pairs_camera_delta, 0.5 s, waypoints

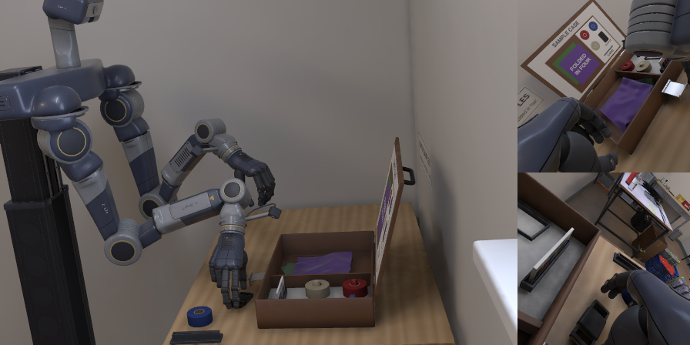R -48 282 1591, 10 96 25, -24 27 -93, 83, tips 15 -2 125, 24 96 125, 6 96 126, -10 41 66, -21 39 59. L -7 77 1816, 23 96 15, -76 9 64, 20, tips 15 -29 124, 21 -65 125, 4 -64 125, -12 -65 121, -27 -67 109. Base. Camera 696, -10 -96 -25

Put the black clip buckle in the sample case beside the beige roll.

R: position x=+1 y=+8 z=+2 rotation rx=+0.0 ry=+0.0 rz=-0.1 grip=-1 thumb thumb_x=+0 thumb_y=+0 thumb_z=+0 index index_x=+0 index_y=+0 index_z=+0 middle middle_x=+0 middle_y=+0 middle_z=+0 ring ring_x=+0 ring_y=+0 ring_z=+0 little little_x=+0 little_y=+0 little_z=+0 | L: position x=+0 y=+0 z=+0 rotation rx=+0.1 ry=+0.4 rz=+0.0 grip=-1 thumb thumb_x=+0 thumb_y=+1 thumb_z=+0 index index_x=+0 index_y=+0 index_z=+0 little little_x=+0 little_y=+0 little_z=+0 | base forward=+0 left=+0 turn_left=+0.0
